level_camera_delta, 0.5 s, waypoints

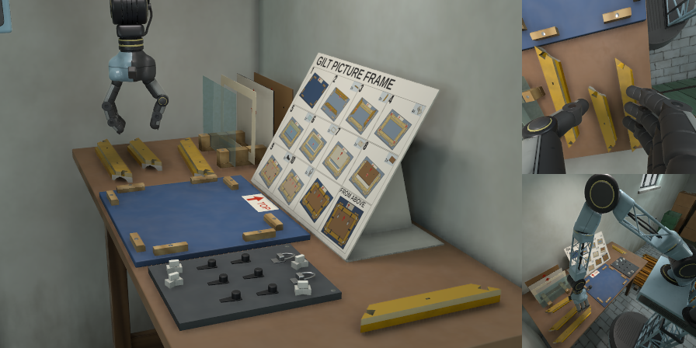R -310 417 1685, 0 100 0, -99 0 -12, 61, tips 0 -47 176, 30 37 178, 0 37 178, -30 37 178. Base. Camera 538, 0 31 95, 100 0 0

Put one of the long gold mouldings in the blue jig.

R423558559500471500489t500507500i500497500m500497500r500498500 B500500500
